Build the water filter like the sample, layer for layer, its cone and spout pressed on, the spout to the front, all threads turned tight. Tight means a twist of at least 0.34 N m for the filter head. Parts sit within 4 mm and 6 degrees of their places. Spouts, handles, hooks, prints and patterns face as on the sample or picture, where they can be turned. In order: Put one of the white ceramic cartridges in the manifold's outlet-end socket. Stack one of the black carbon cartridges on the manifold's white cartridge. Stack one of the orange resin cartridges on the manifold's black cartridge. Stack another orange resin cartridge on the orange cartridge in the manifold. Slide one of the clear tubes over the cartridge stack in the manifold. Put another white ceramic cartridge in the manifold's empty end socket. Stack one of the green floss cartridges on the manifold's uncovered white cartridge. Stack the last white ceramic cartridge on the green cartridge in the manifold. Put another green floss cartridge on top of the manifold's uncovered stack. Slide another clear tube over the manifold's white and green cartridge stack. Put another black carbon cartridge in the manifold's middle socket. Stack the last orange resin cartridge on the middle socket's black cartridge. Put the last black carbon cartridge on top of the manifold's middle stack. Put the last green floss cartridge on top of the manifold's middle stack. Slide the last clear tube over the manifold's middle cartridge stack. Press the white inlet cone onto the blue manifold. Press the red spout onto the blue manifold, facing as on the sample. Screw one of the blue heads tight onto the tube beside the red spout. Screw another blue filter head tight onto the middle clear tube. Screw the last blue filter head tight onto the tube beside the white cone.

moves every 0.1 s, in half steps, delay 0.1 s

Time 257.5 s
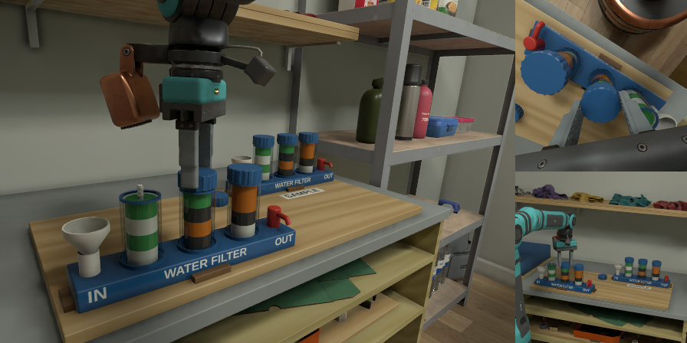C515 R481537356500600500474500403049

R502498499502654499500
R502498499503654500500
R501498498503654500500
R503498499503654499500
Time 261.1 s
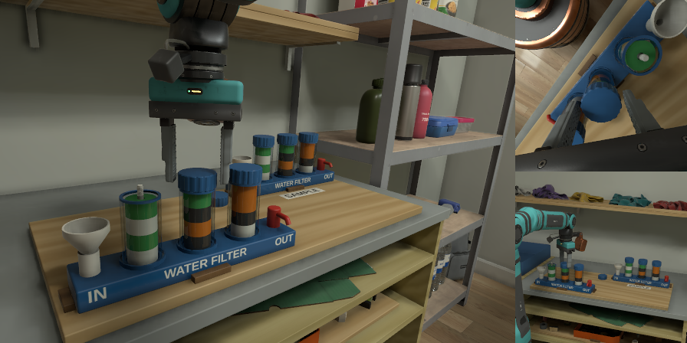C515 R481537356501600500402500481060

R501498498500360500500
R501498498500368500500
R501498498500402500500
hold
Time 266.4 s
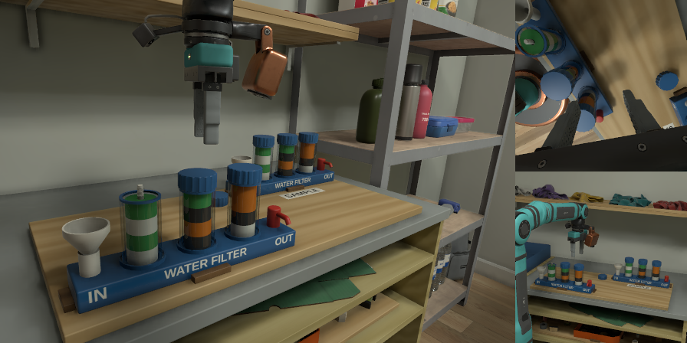C515 R481528379500600499469501595059

R501576628502530501500
R500578626502530501500
R502578625502530500500
R501580624500530500500
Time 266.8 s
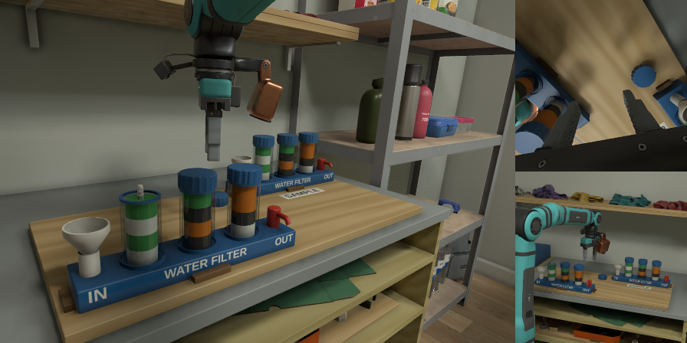C515 R481540400500600499485501599059

R502582609500526500500
R501588582500520498500
R501576550
R501548524502506500500
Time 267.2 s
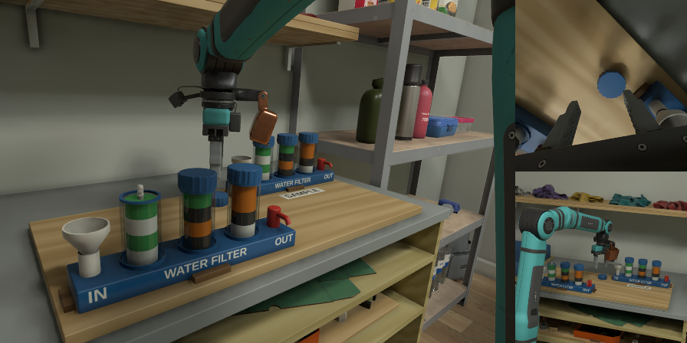C515 R481554416500600499498501600059

R500522508
hold
hold
hold
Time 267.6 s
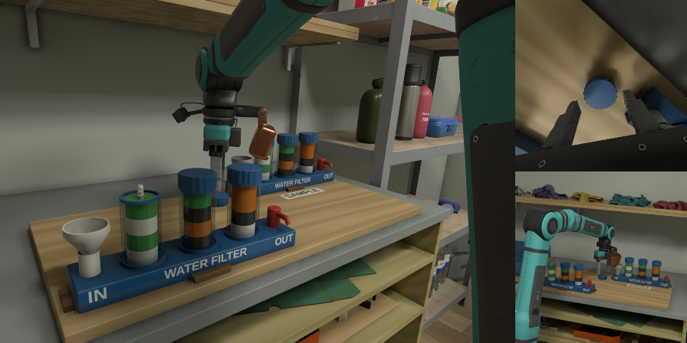C515 R481558418500600500500500600059

hold
hold
hold
R498496496
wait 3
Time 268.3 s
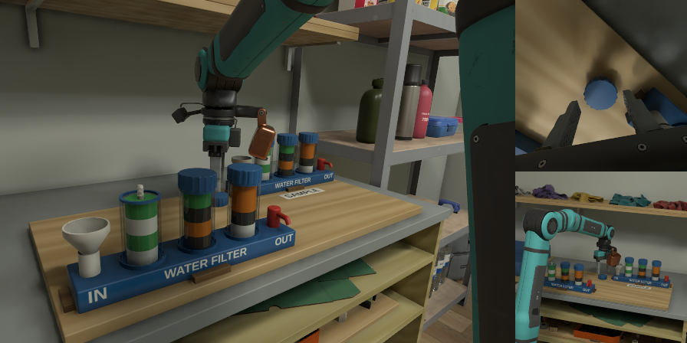C515 R481558418500600500500500600059

hold
R500514496
R498532496502500498500
R498542496
R498538498
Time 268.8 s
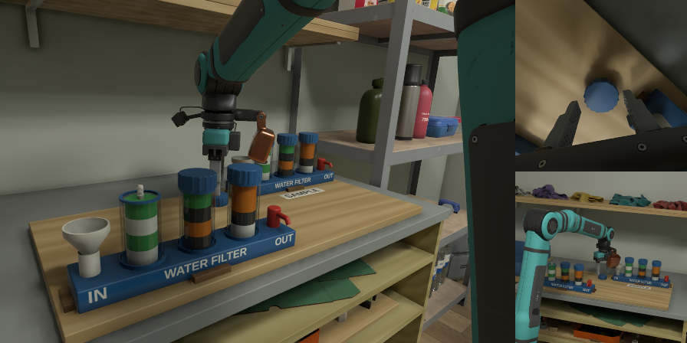C515 R481562418500600500500500600059

R500524498
hold
hold
hold
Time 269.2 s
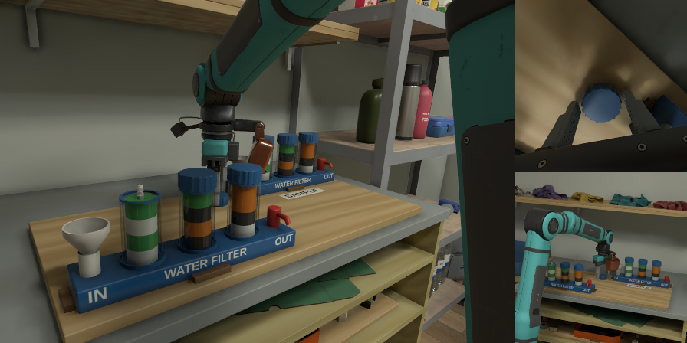C515 R481565418501600500500500600059

hold
R500498498500500500483
hold
hold
hold
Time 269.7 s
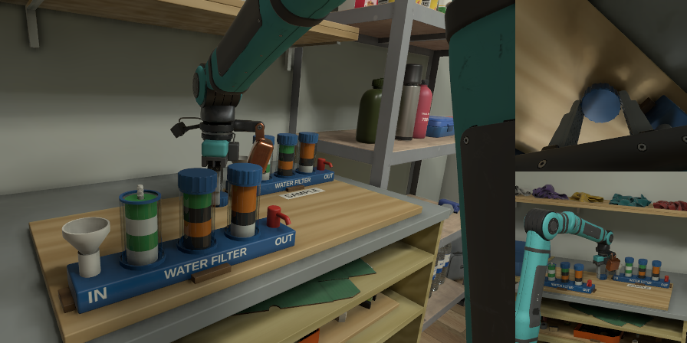C515 R481565418501600500500500600049

R500484494500498500500
R498460488500496500492
R494438468500488500500
R486424436500476500500
R482420406500464500500
